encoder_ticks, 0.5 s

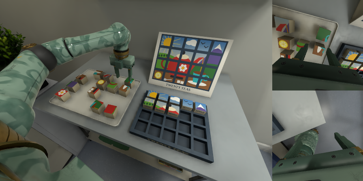R joints 84 77 -69 143 -130 116 -154, 350 -291 79, 0 0 -100, 0 -100 0, 110. L joints 98 55 -79 93 128 -119 88, 554 327 98, 0 0 -100, 17 -99 0, 62. Torso joints 214. Base. Head 30 45. Camera 193 41 449, 61 35 -71, 50 -87 0
3002,2923,1261,3671,567,3363,301,110,3165,2669,1149,3103,3500,693,3048,62,214,0,0,2048,2390,2560

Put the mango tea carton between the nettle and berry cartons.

3002,2923,1261,3671,566,3363,300,110,3120,2734,1202,2923,3453,702,2792,62,214,0,0,2048,2390,2560
